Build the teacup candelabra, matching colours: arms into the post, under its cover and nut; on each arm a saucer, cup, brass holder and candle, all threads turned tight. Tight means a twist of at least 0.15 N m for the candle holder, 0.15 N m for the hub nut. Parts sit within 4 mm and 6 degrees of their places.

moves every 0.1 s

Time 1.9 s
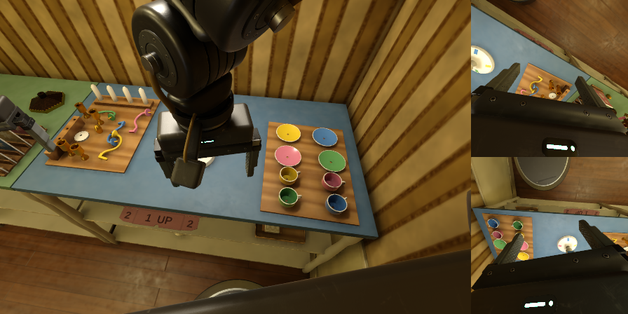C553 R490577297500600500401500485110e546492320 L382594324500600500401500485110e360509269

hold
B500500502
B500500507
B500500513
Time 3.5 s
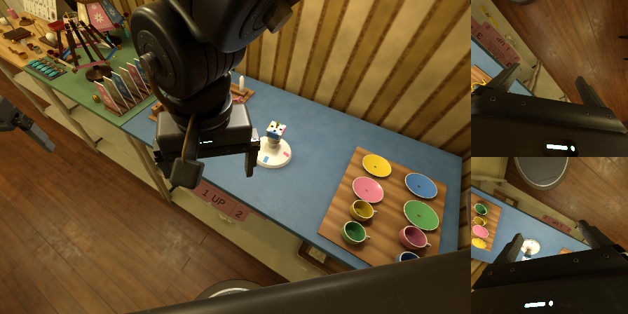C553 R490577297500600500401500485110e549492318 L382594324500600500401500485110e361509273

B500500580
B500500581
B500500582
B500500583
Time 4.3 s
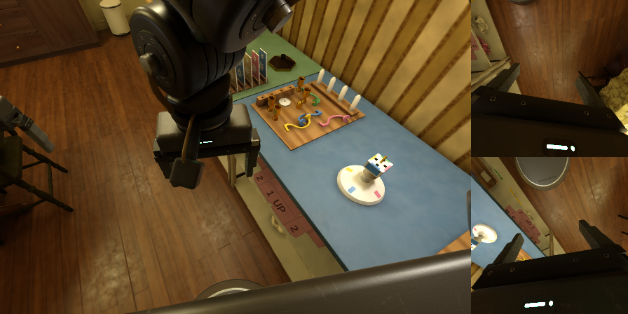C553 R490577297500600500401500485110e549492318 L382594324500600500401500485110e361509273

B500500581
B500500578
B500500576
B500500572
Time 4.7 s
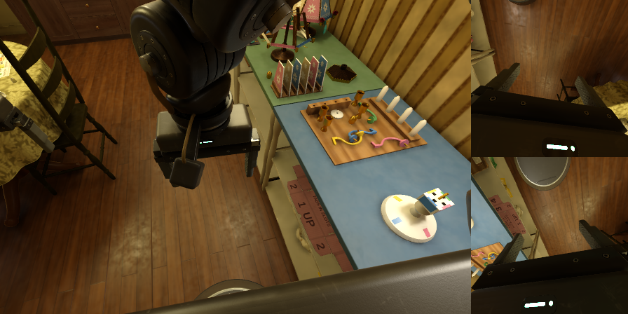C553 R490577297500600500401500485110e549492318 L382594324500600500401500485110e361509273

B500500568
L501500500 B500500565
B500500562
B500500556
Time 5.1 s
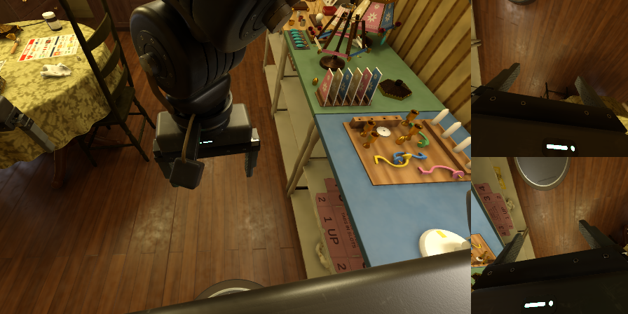C553 R490577297500600500401500485110e548492319 L382594324500600500401500485110e360509272

B500500550
B500500544
B500500540
L501500501 B500500533
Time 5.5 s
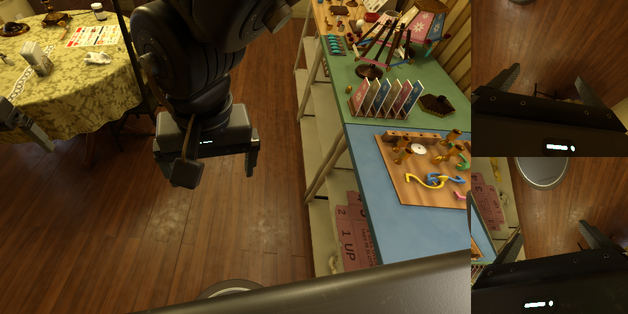C553 R490577297500600500401500485110e547492319 L382594324500600500401500485110e360509271

R501500500 B500500527
B500500521
L501499500 B500500514
L502499501 B500500507
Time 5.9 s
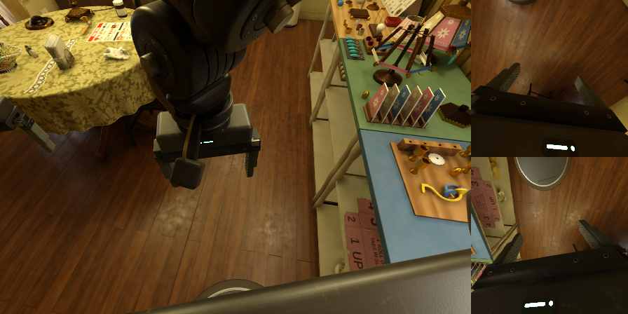C553 R490577297500600500401500485110e547492320 L382594324500600500401500485110e360509270

hold
hold
R501499500
hold
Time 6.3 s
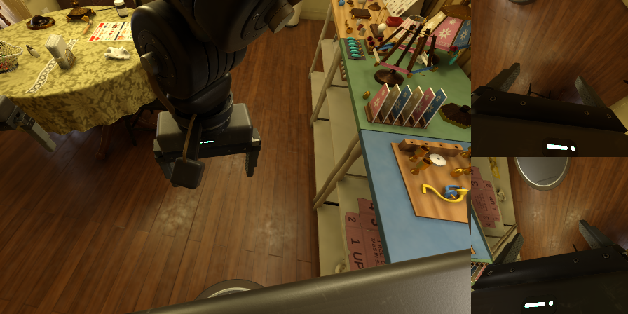C553 R490577297500600500401500485110e546492320 L382594324500600500401500485110e360509269

R500500500
hold
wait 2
R515504509500510500500 L515499496500514500500
R530508518500521500500 L531498491500529500500
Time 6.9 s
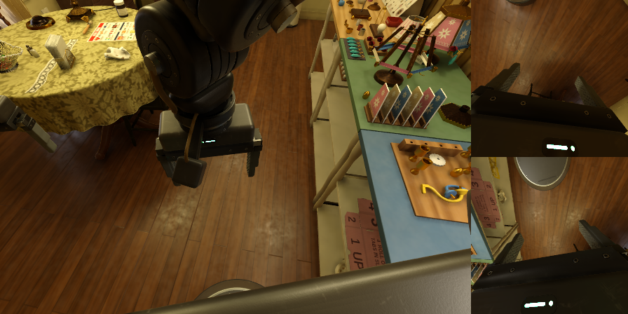C553 R492578299500600500400500490110e549493321 L385594324500600500400500492110e361508270

R542511525500529500500e543510512 L543497489500539500500
R547513527500532500500e548503505 L549496488500543500500
R547513528500533500500e551503502 L549497486500544500500
R546512527500534500500e551509502 L548497485500545500500
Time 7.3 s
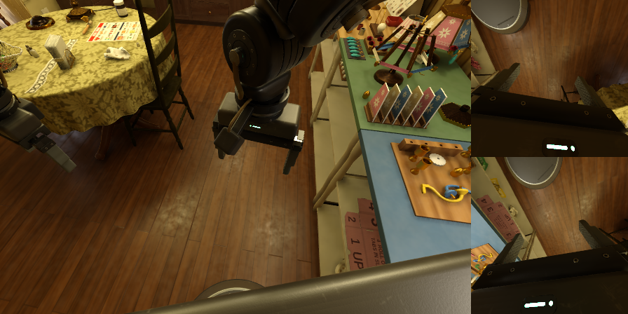C553 R510583310500600500406500535110e568495323 L403593318499600500414499551110e365504274

R545513527500534500500e550515502 L547498485500545500500
R547513529500534500500e548515498 L547497487500544499500
R548513529500534500500e546508491 L541498489499538499500
R546512527501532500500e542507489 L532498491499529500500
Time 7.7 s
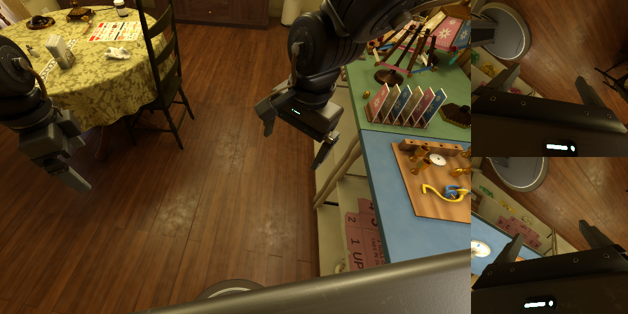C553 R530589321499600499435500576110e590501322 L422592312500600500460500592110e374499280

R538510523501527499500e534510492 L517499494500516500500
R528508517500521499500e525511495
R514504510500512499500 L498500500500500499500
hold
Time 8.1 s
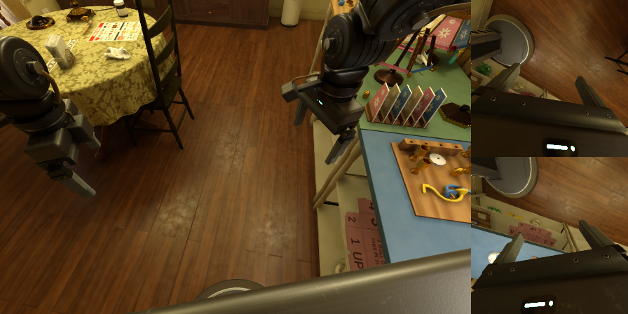C553 R543592329500600499462500592110e601505320 L427592311500600500474500596110e377497282

hold
hold
L501500500
B504500495
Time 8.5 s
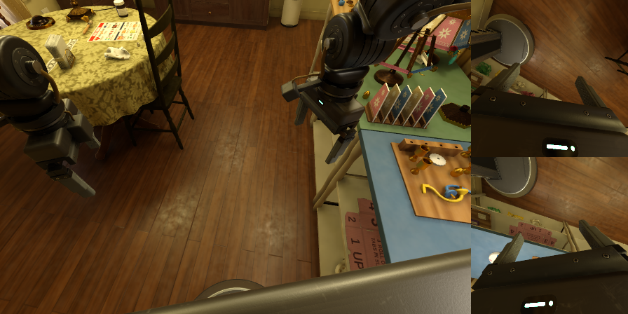C553 R543592329500600500462500593110e601504320 L427592311500600500473500596110e377497282

R500500500 B510500486
B518500475
B525499465
R502502503 B532499456
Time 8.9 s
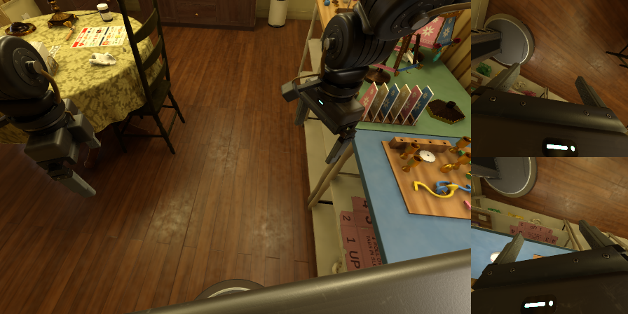C553 R543592329501600500462500592110e601504321 L427592311500600501473499596110e378498283

R502501501 L502501502 B538498448
B544498441
R501500501500501501500 L501500501 B548497436
B551497431
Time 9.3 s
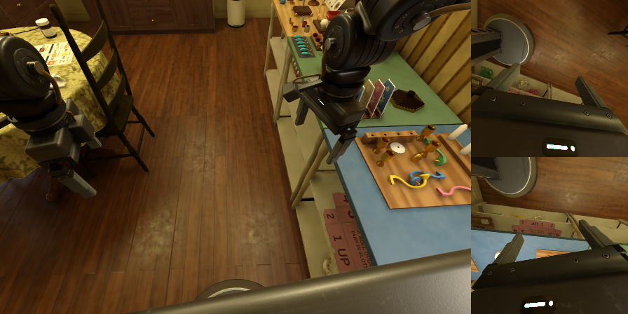C553 R543592329500600500462500593110e602505320 L427592311500600500473500596110e378498283

R502501500500500500500 B555496425
R502501500 B556496424
L502499500500501500500 B559496421
B558496423
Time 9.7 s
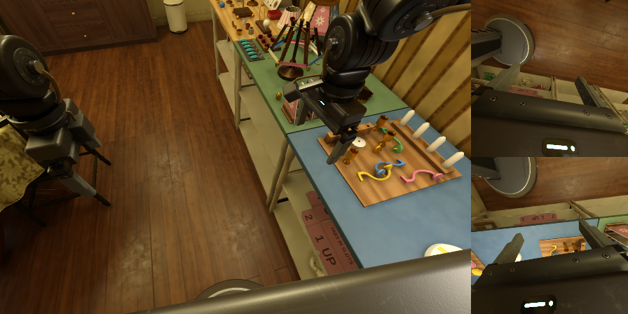C553 R543592329500600500462500593110e602505320 L427592311500600500474500597110e378497282

L501500500 B557496422
B555496424
B552496429
B549496434
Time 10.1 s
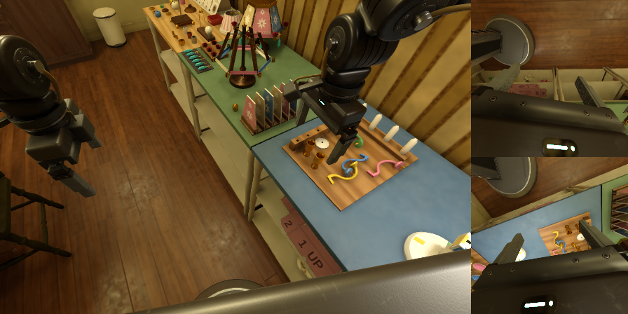C553 R543592329500600500462500593110e602505319 L427592311500600500474500597110e378498282

B544497442
R500499499 B539497450
B532498458
L499499497 B526498467
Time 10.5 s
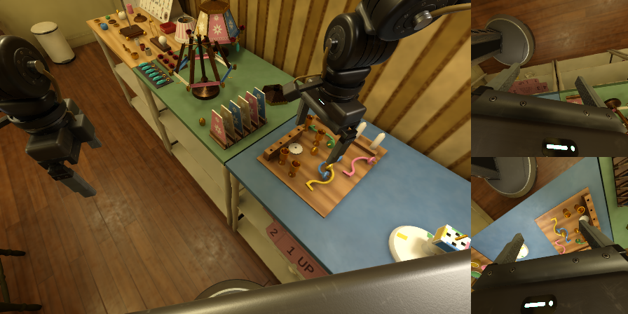C553 R543592329500600500462500593110e602505319 L427592311500600500474500597110e378497282

B519499476
R499499498 B512499485
R498499498 L499499498500499500500 B505499492
B500499493
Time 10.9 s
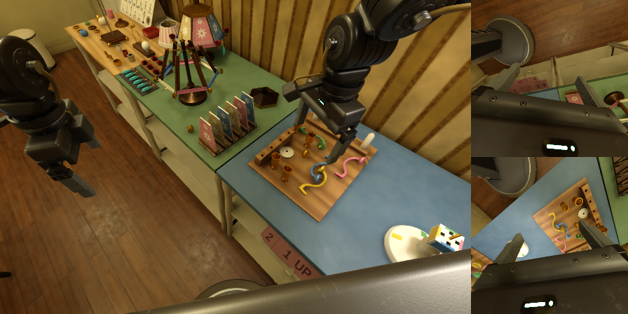C553 R543592329500600500462500593110e601504319 L427592311500600500474500596110e377498282

B499499487
B500499477
B500499468
R502501502 B500499461
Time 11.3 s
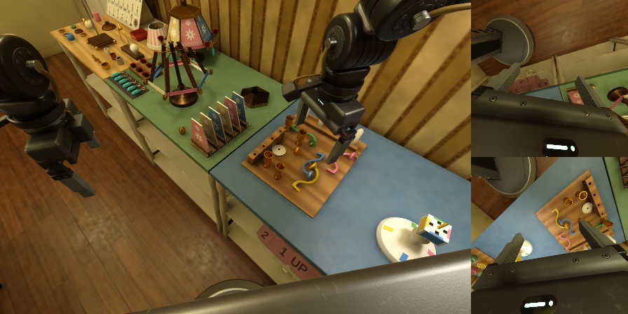C553 R543592329500600500462500593110e601505320 L427592311500600500473500596110e377498283

B500499455
B500499449
L500500499 B499499443
R501500499 L501500500 B499499436
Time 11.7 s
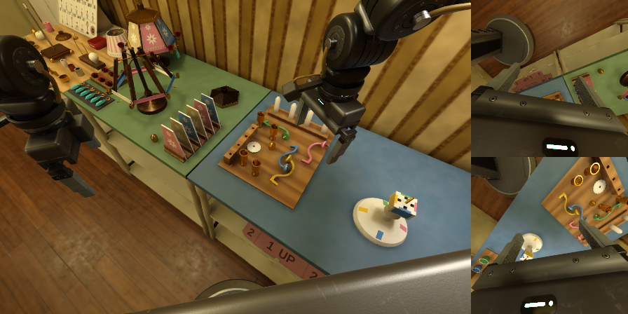C553 R543592329500600500462500593110e601505320 L427592311500600500473500596110e378498282

L502500501500501500500 B500499431
B500499426
R501500500 B500499424
B499499423
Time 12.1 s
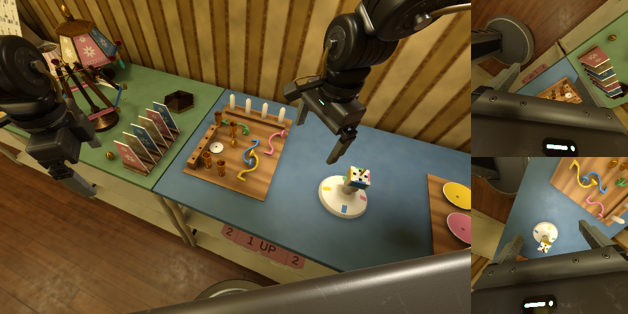C553 R543592329500600500462500593110e601505319 L427592311500600500474500597110e377498282

B499499421
B499499418
B499499419
B499499419
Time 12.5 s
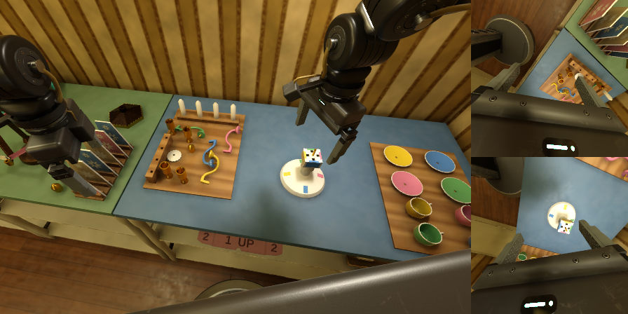C553 R543592329500600500462500593110e602505319 L427592312500600500474500597110e378498283

B499499421
B499499425
B499499429
B499498433
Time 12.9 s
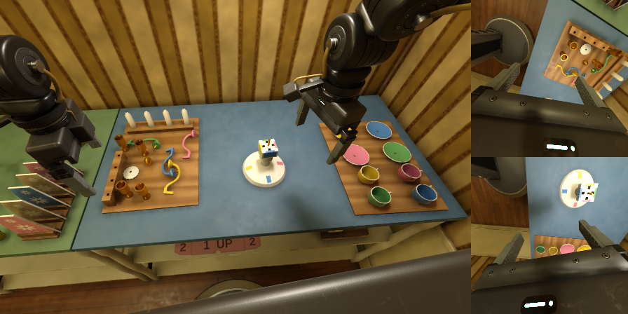C553 R543592329500600500462500593110e601505319 L427592312500600500474500597110e377498283

B499498437
B499498444
B499498452
L499500499 B499498458
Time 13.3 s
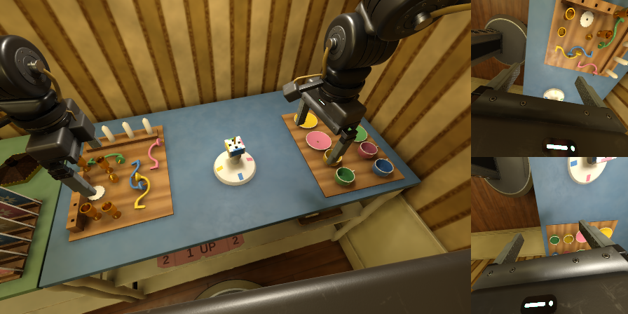C553 R543592329500600500462500593110e601505319 L427592311500600500474500597110e377498283

R498499500 B499498465
L499500499 B499498473
R499500500 L499500499 B500498481
B500498489
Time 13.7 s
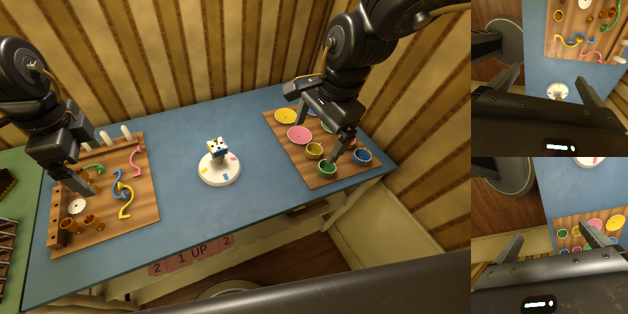C553 R543592329500600500462500593110e601505320 L427592311500600500474500597110e377498283

R499500500 L499500500500499500500
hold
hold
hold
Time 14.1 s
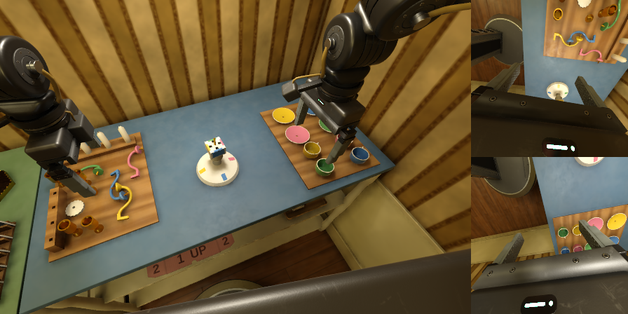C553 R543592329500600500462500593110e601505320 L427592311500600500473500596110e377498283

hold
B500500500
R500505500e500505500 L500505500e500505500
R500512500e500512500 L500512500e500512500
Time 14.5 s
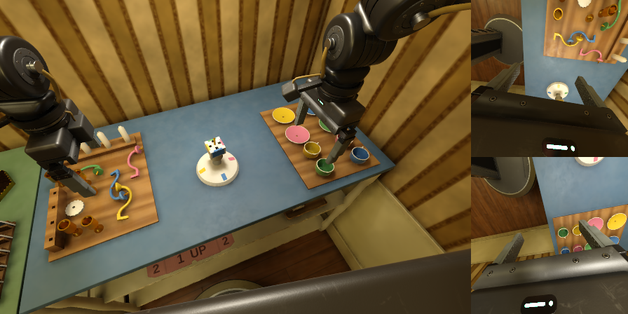C553 R543592329500600500462500593110e601505320 L427592311500600500473500596110e377498283

R500518500e500519500 L500519500e500519500
R500519500e500520499 L500520500e500520499
R500516500e500516499 L500516500e500516499
R500508500e500508500 L500507500e500508499
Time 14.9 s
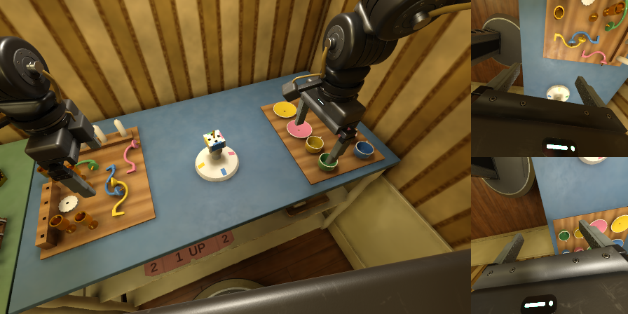C553 R543592329500600500462500593110e601504319 L427592311500600500473500596110e377498282

hold
hold
hold
hold
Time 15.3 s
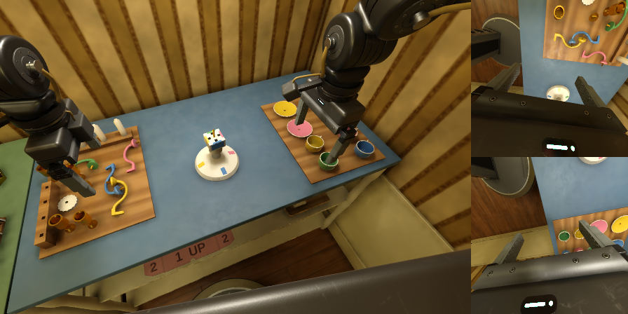C553 R543592329500600500462500593110e601505320 L427592311500600500473500596110e377498282

L495509512500510500500
L489517524500520500460
L485524533500527500460
L483527538500531500460
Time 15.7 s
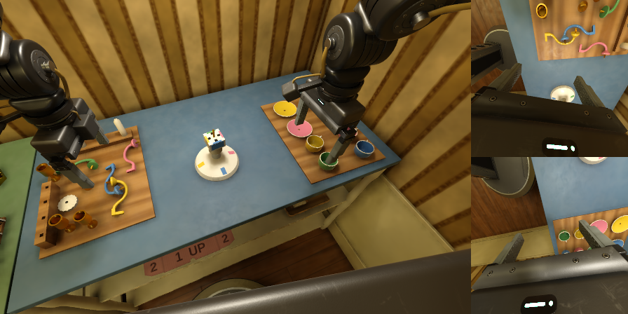C553 R543592329500600500462500593110e601505320 L423598320500600499498501600097e377503287

L483529540501533500460
L483529540501534500460e503527520
L483528540501534500460e503531520
L482529540501533500461e506531520
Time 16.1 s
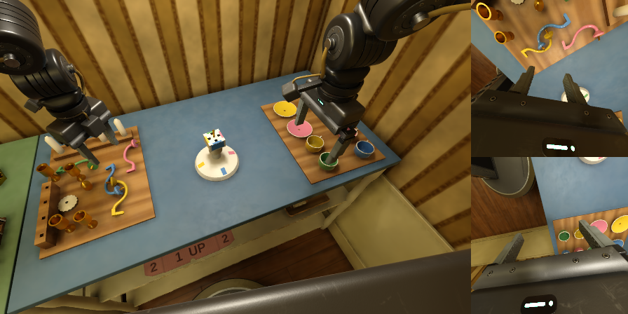C553 R543592329500600500462500593110e601505320 L416610337501600499545501589050e379515295

L482529541501533500500e509530520
L483528541501533500500e512529520
L483528540502534500500e515529520
L485527538502532500500e517528519
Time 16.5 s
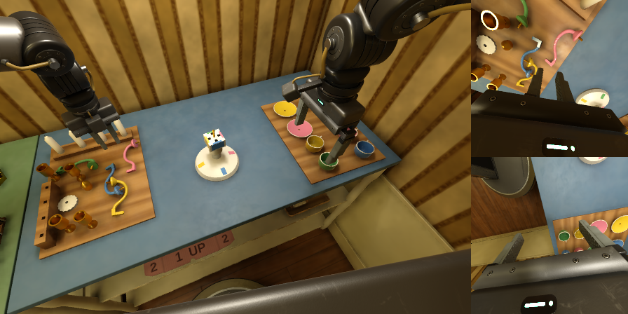C553 R543592329500600500462500593110e601505320 L409622354501600499582500558026e384527304

L486523533501527501500e517528517
L490517525501520501500e515521513
L494510514501512500500e509511507
Le503502502
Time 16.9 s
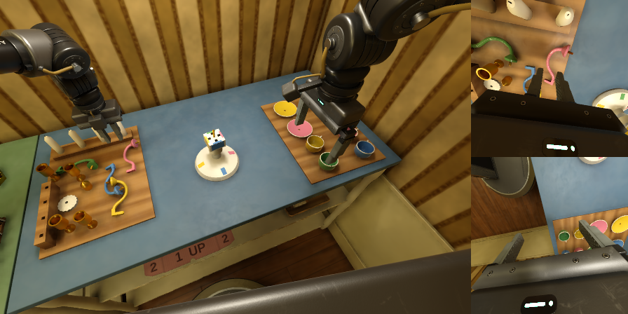C553 R543592329500600500462500593110e601505319 L404630364500600499595500530026e390536309

hold
L501499500
hold
R500500500
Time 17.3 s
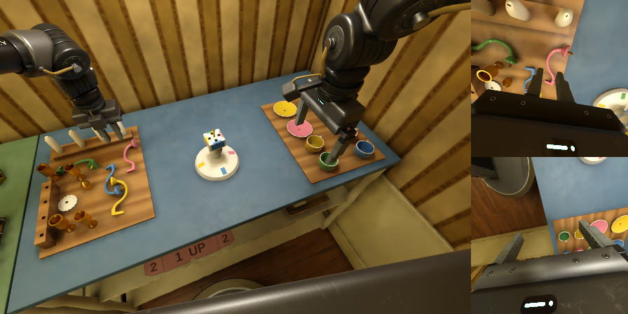C553 R543592329500600500462500593110e601505320 L404630365500600500596500530026e390535309

hold
L501500500
hold
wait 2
L499512499
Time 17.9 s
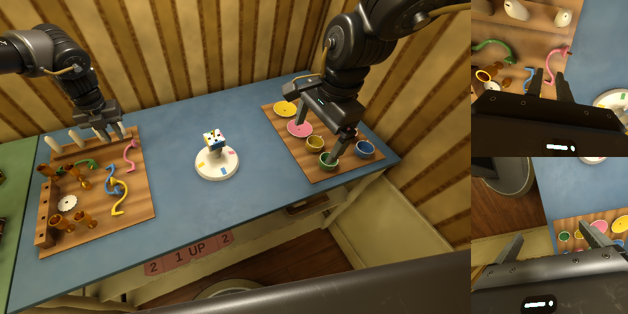C553 R543592329500600500462500593110e601505320 L404630365500600500595500530026e390536309

L497523499
L496529499
L497529500
L499529499e500524502
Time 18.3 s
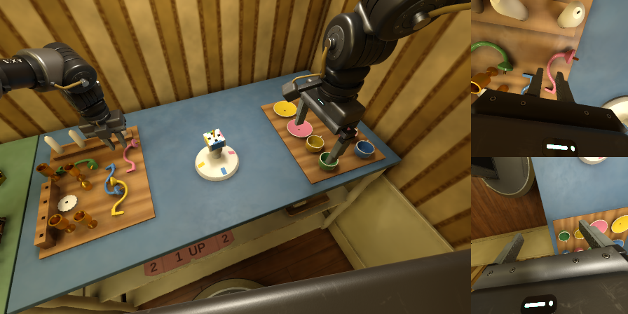C553 R543592329500600500462500593110e601505320 L403641364500600500595500530026e391543310

L500528499e501525502
L500521500e502519501
L500514500e502512501
L500506500
